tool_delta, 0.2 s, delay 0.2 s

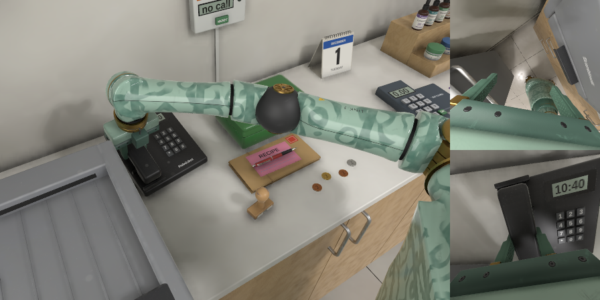R -220 591 566, -18 96 22, 78 1 63, 40. L -179 490 -94, 0 100 0, 24 0 97, 110. Camera 1546, 0 72 69, 100 -1 0

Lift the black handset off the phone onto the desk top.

R455525459499493500490 L499500499500500500500
